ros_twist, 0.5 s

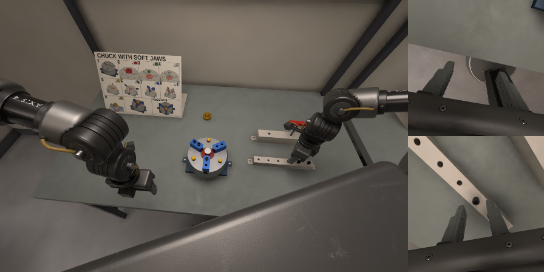R 312 -465 895, 0 0 -100, 60 -80 0, 33. L 332 121 973, 0 0 -100, -38 -92 0, 69. Base. Head -17 56. Camera 118 -22 1514, 54 -17 -82, -30 -95 0

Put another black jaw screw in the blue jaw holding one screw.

right_twist: {linear: {x: 0.001, y: 0.000, z: -0.042}, angular: {x: 0.00, y: 0.01, z: 0.00}}
right_gripper: {position: 0.000}
left_twist: {linear: {x: 0.000, y: 0.000, z: 0.000}, angular: {x: 0.00, y: 0.00, z: 0.00}}
left_gripper: {position: 0.069}
cmd_vel: {linear: {x: 0.000, y: 0.000}, angular: {z: 0.000}}
head: {pan: 0.00, tilt: 0.00}
